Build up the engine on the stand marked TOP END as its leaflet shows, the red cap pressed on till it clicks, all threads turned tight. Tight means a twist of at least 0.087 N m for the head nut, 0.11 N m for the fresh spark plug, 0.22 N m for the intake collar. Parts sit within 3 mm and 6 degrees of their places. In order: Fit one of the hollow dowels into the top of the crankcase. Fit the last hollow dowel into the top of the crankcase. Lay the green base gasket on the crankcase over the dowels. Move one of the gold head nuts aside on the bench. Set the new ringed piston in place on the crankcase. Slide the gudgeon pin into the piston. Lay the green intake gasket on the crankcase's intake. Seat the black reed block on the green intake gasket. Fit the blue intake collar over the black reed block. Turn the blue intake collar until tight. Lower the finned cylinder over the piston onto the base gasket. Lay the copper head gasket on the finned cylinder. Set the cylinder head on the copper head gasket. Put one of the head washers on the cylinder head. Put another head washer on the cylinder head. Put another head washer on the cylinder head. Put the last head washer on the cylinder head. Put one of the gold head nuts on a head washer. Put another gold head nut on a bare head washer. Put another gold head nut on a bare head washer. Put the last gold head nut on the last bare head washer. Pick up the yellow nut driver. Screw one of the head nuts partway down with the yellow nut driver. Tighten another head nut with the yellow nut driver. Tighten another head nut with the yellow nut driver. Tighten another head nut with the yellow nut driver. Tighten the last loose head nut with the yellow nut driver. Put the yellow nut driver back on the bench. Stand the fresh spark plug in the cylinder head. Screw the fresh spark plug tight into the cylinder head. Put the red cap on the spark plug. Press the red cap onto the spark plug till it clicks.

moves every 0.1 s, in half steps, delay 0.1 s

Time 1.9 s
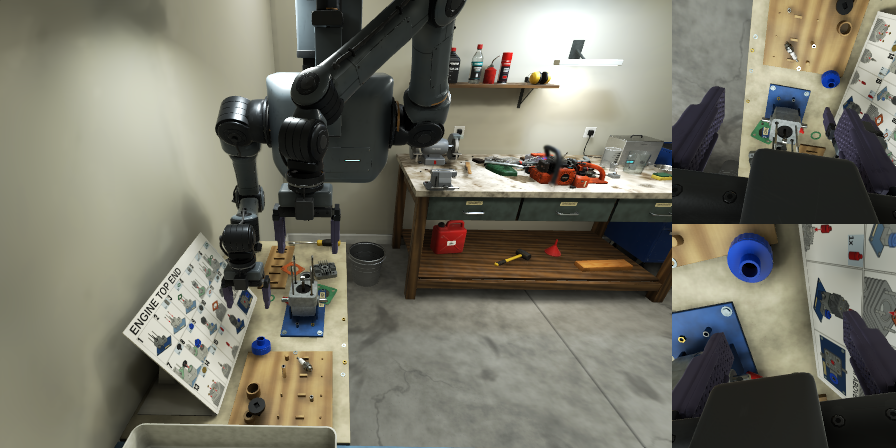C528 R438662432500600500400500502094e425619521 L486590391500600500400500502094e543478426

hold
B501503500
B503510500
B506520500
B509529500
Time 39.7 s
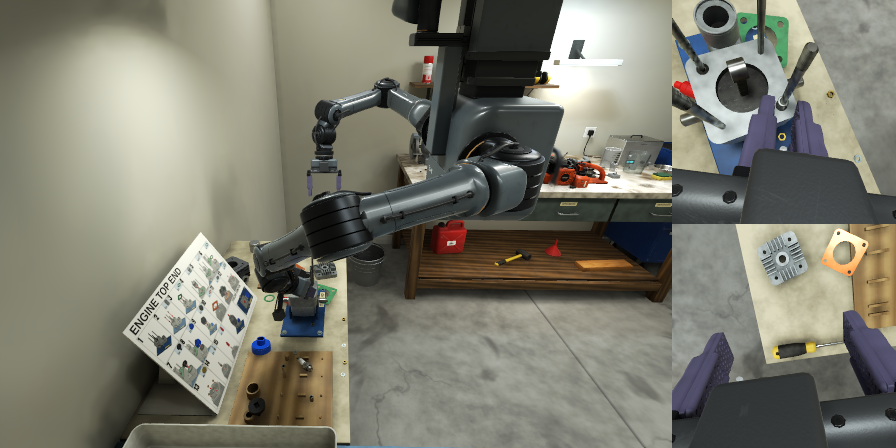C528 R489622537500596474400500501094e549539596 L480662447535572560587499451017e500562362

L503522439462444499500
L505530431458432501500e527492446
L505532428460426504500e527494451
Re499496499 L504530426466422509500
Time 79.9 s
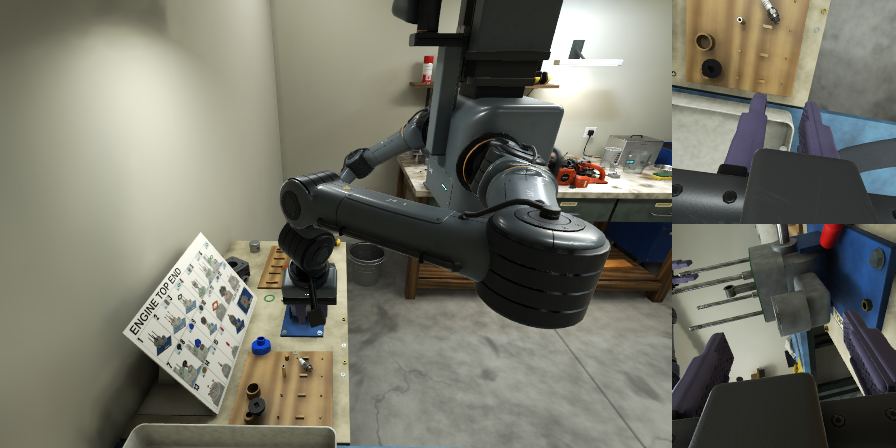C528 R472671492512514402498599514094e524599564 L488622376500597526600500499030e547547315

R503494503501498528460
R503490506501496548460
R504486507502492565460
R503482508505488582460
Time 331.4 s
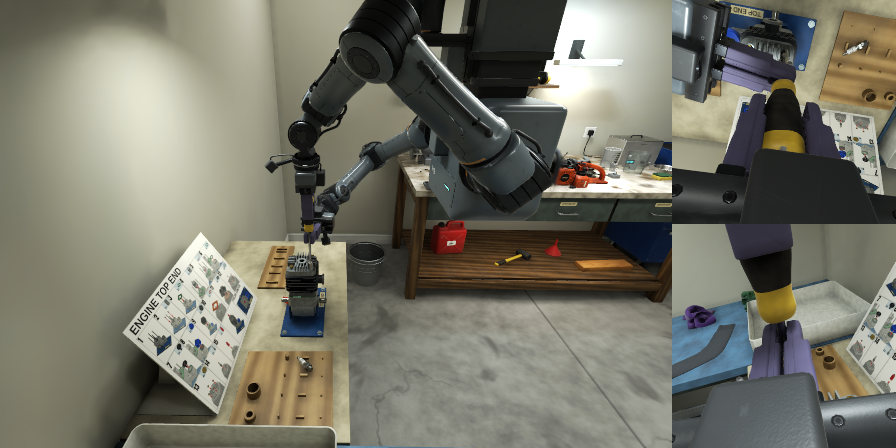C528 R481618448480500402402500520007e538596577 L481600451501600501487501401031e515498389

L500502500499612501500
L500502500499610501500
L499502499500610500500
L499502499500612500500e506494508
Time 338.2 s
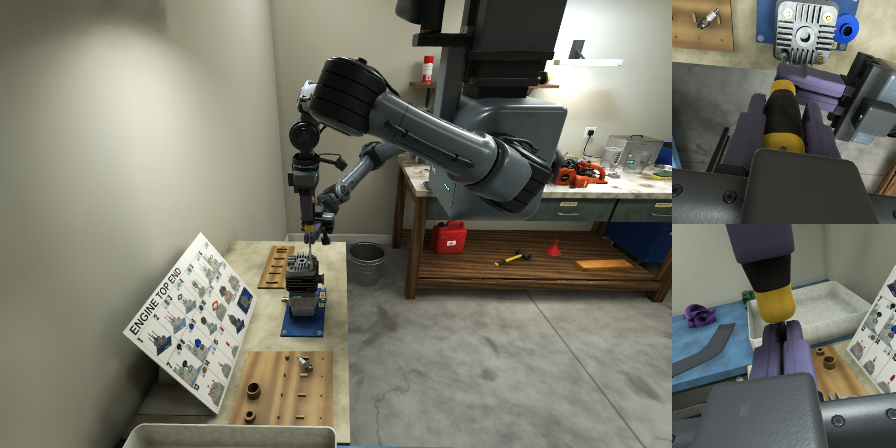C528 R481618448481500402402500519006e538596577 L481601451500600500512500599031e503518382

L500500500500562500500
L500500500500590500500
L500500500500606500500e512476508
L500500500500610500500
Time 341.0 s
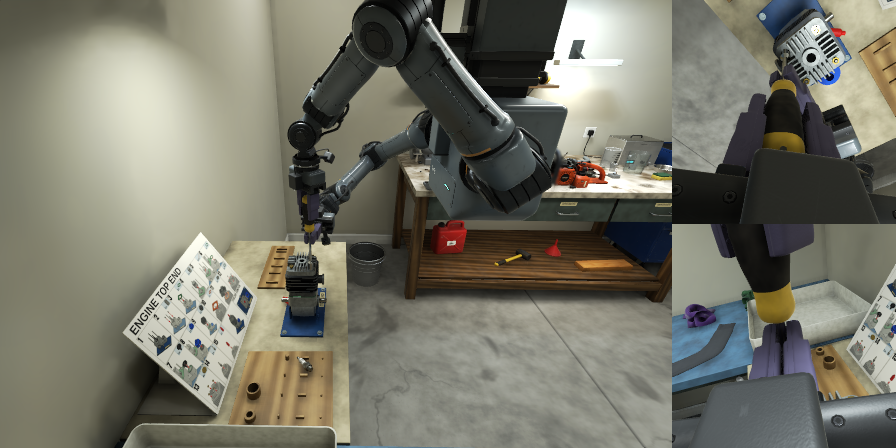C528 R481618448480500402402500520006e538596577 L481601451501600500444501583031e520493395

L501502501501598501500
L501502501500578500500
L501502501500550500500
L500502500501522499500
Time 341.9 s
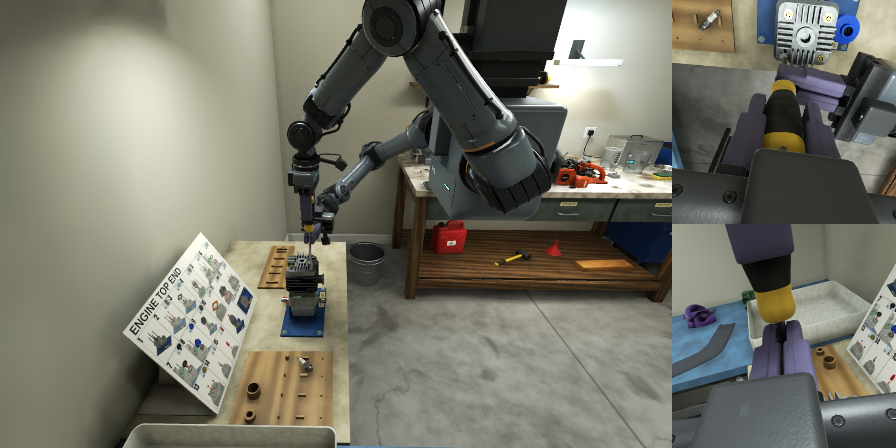C528 R481618448481500402402500519006e538596577 L481601451500600500511500599031e524489399

hold
hold
hold
L500500500500496500500
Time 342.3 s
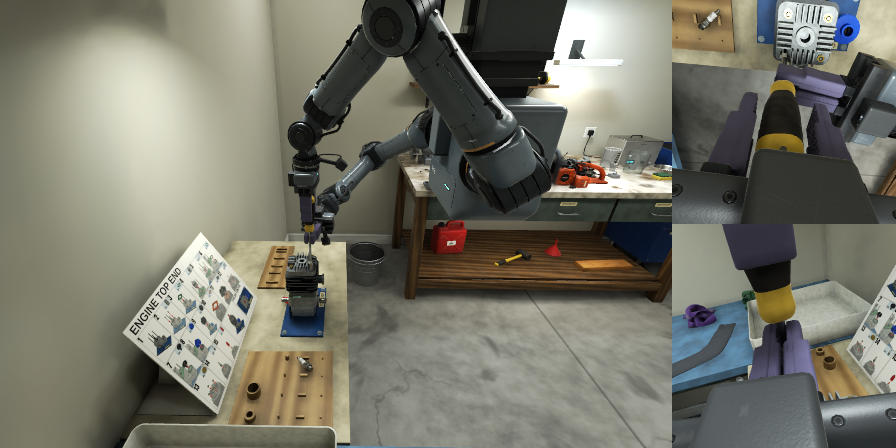C528 R481618448481500402402500519006e538596577 L481601451500600500511500599044e524489399

L500500500500478500500
L500498500500452500500
L500498500500422500500
L501500499500402500500
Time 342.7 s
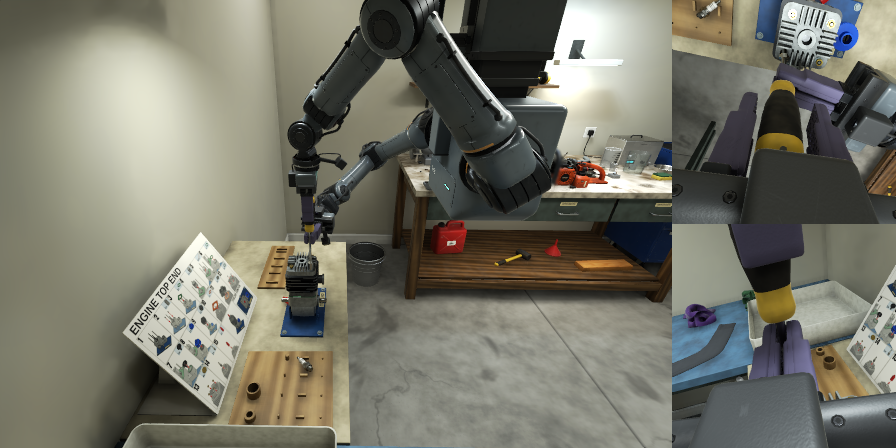C528 R481618448481500402402499519006e538596577 L481601451500600500493500600044e523490397

L501502499500392500500
L500500500500390500500
L499500501500390500500
L500500500500390500500e484518485
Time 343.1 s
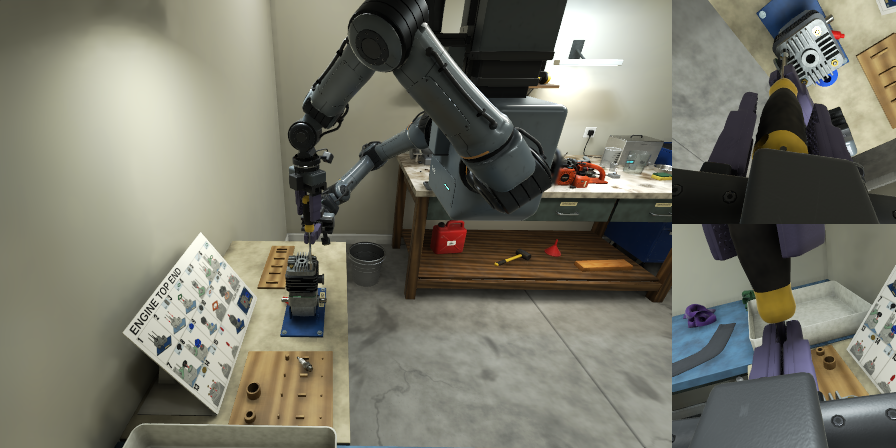C528 R481618448481500402402499519006e538596577 L481601451500600500424500565044e518495392

L500500500500390500500
L500500500500390500500
L500500500500390500500
L500500500500390500500
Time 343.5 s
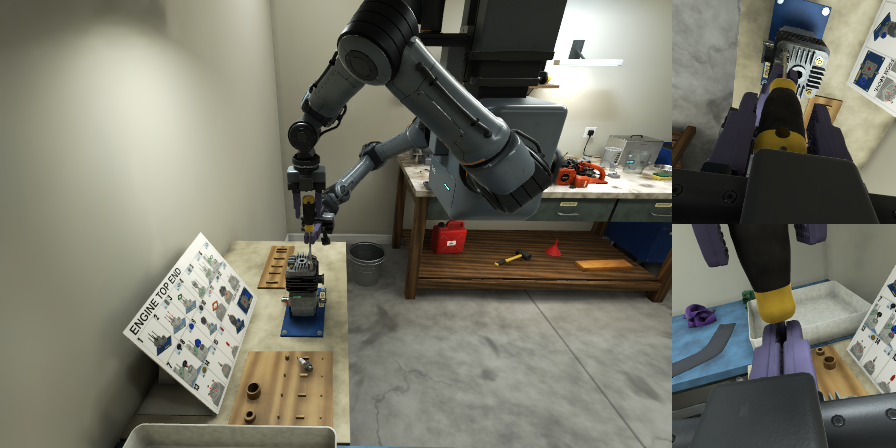C528 R481618448481500402402500519006e538596577 L481601451500600500401500488044e514500388

L500502500499390501500e486520492
L500500500499388499500
L500500500500390500500
L500500500500390500500
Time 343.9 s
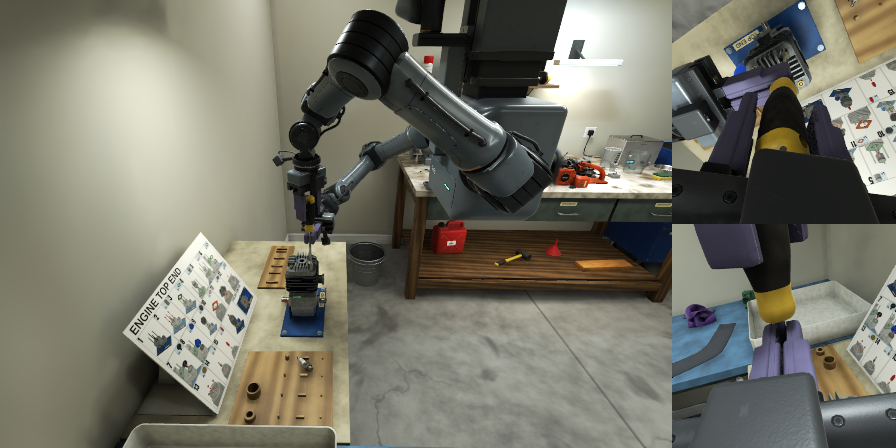C528 R481618448481500402402499519006e538596577 L481601451500600500443500418044e510505386

L503500500500390500500e489520495
L500500500499390499500
L500502500499390499500e490516499
L500502500500390500500e499500501
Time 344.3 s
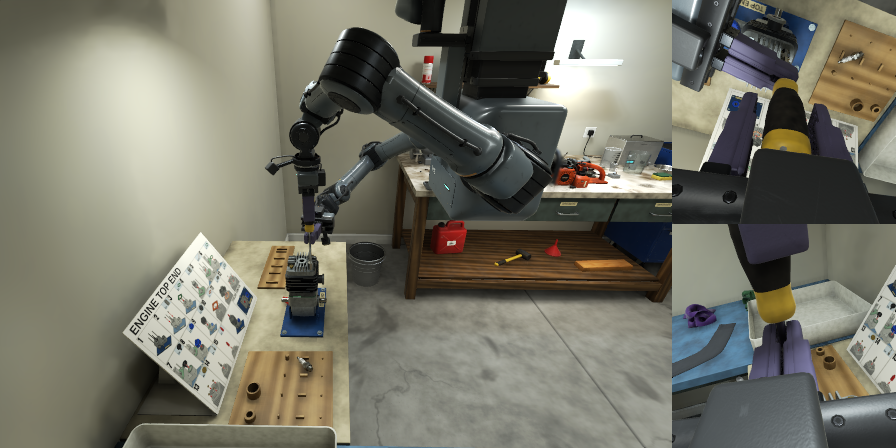C528 R481618448481500402402500519006e538596577 L481601451500600500523500403044e507510384

L500500500500390500500
L500500500500390500500e501498501
L500500500500388500500
L500498500499390501500e503496503
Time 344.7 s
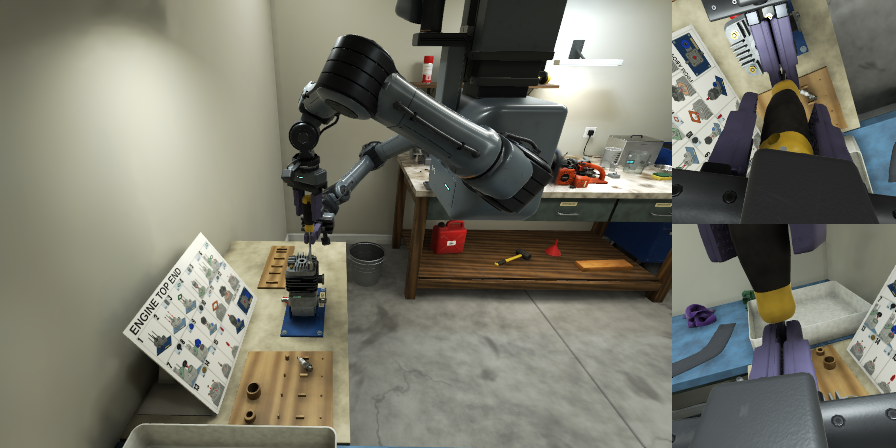C528 R481618448481500402402500519006e538596577 L481601451500600500588500452044e507511383

L500500500500390500500e503494503
L500500500500390500500e500500500
L501502499500390500500e500500500
L501500501500390500500
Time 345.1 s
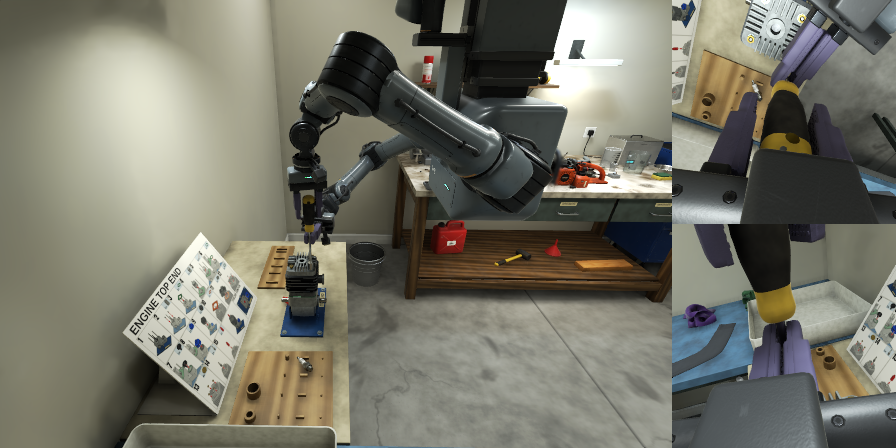C528 R481618448481500402402500519006e538596577 L481601451500600500595500533044e507511383

L501500501500388500500e491514497
L500500500501392499500
L500500500501412499500e497506497
L500502500500438500495e487528493
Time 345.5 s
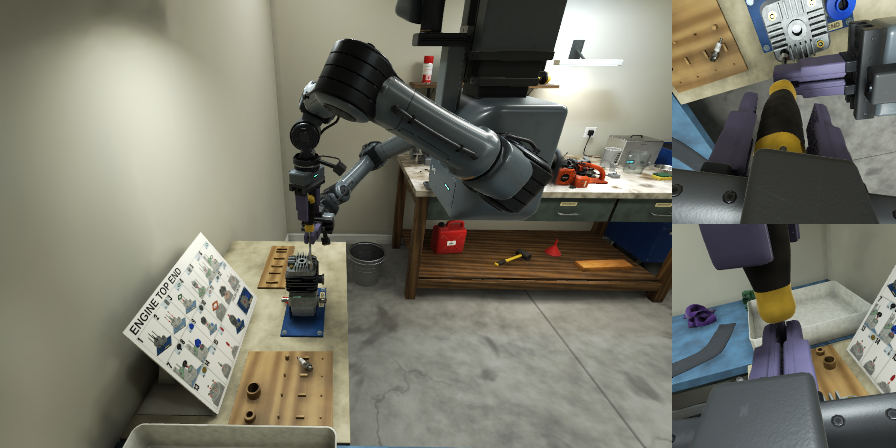C528 R481618448481500402402500519006e538596577 L481601451500600500540500592044e505513383

L500500500500468500500e481538493
L500500497500488500495
L500498500500498500495
hold
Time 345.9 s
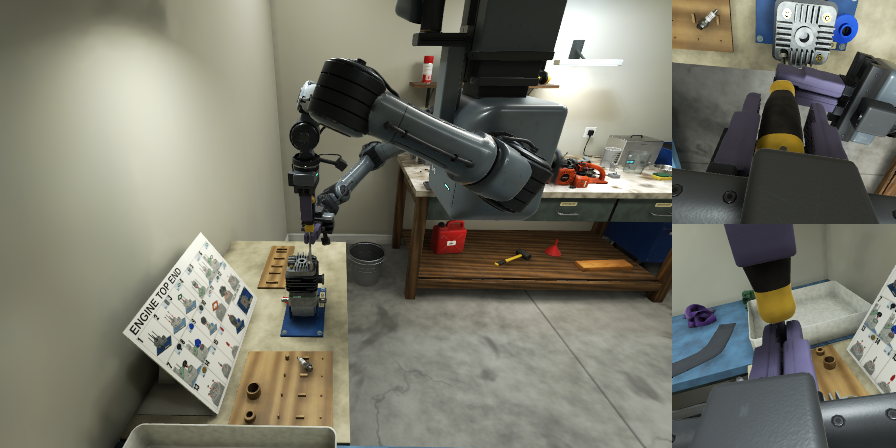C528 R481618448481500402402500519006e538596577 L481601451500600501511499599039e503518381

L500500500500502500495
hold
L500502500500500500495
hold
L500502500500500500495
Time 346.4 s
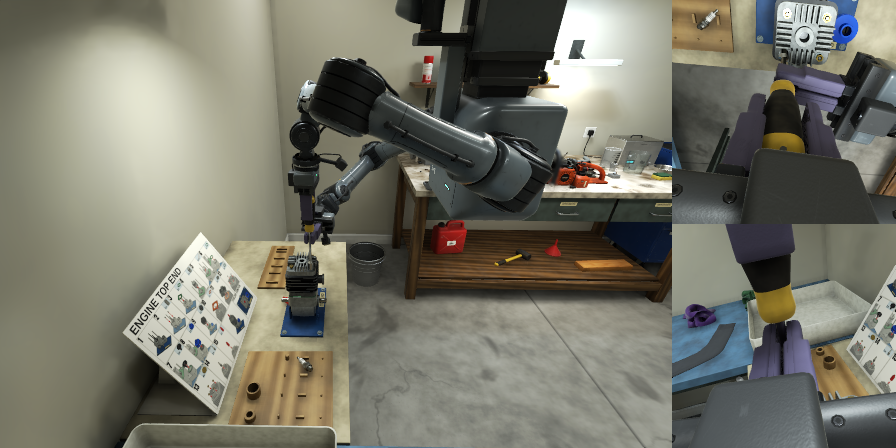C528 R481618448481500402402500519006e538596577 L481601451500600500511500599031e503518381

L500502500500504500500
L501502499500524500500e507486504
L501502499500548500500
L500502500500576500500
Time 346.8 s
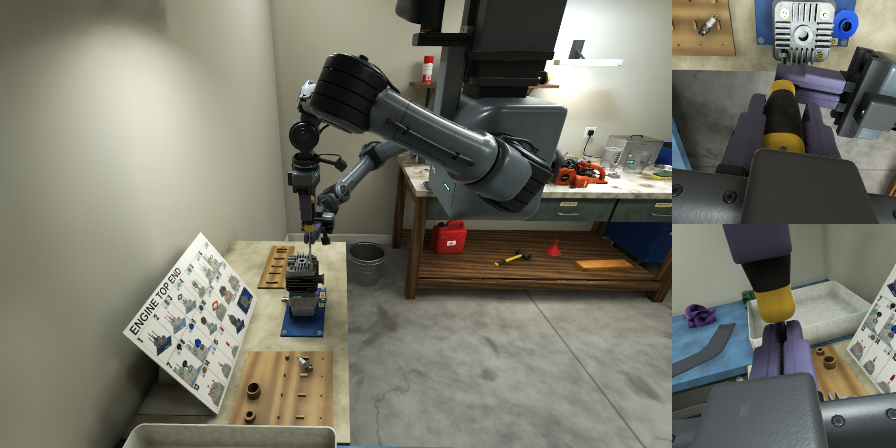C528 R481618448481500402402500519006e538596577 L481601451500600501523499597031e504517382

L500502500499598501500e509480508
L500502500500608500500
L500502500500610500500
L501502501500610500504e513476507
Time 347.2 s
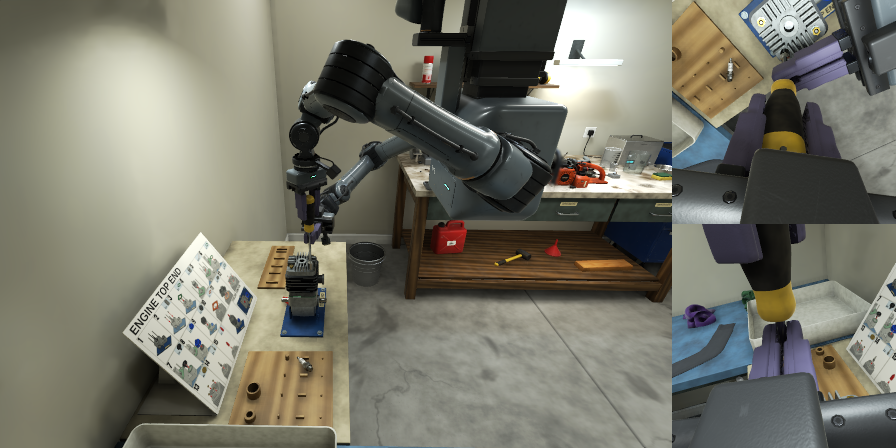C528 R481618448480500402402500520007e538596577 L481601450500600500581500558031e505513383

L501502501500610500500
L500502500500610500500
L500502500500612500500e514476508
L500502500500612500500
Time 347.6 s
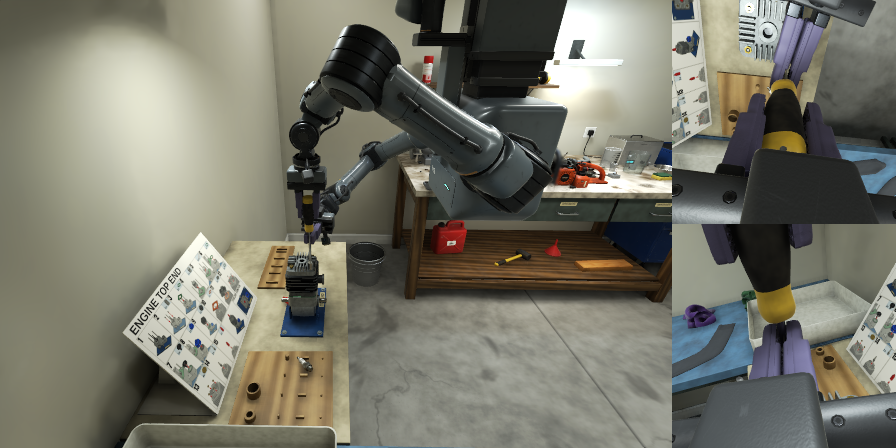C528 R481618448480500402402500520006e538596577 L481601451500600500598500482032e508508384

L500502500500612500504
L500502500500614500504e517474514
L500502500500616500504
L500502500500614500500
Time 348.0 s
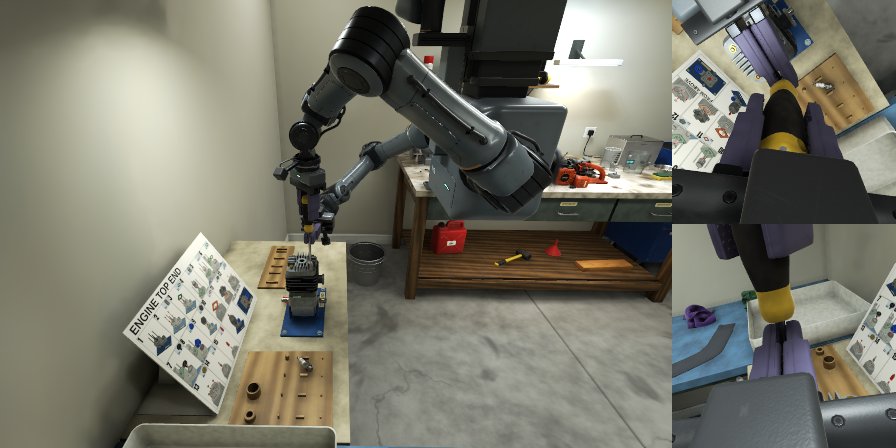C528 R481618448480500402402500520006e538596577 L481601451500600500554500416033e511503387

R501500499500498500508 L500500500501608499500e517478514
R501500499 L500500500501588499500
L499500501500564500500
R501500499500500500500 L500500503500536500504
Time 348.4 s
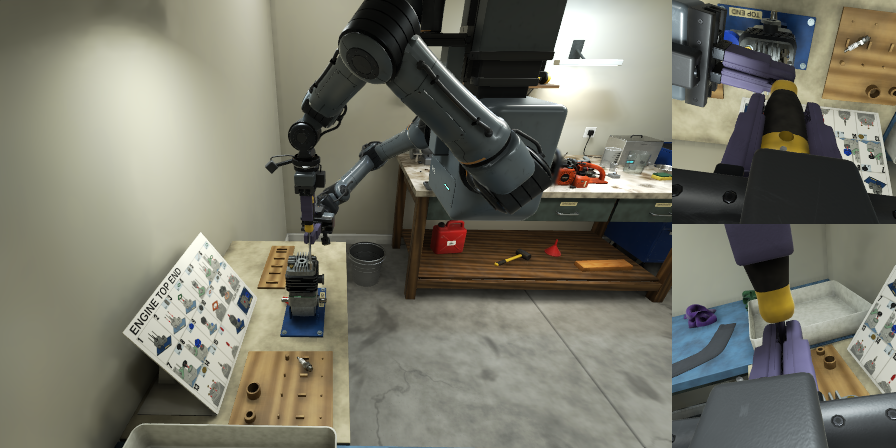C528 R481618448481500402402500519006e538596577 L481601450500600500487500401033e515498389

L501500501500516500504
hold
hold
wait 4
R501500499500500500511 L500502500500494500490
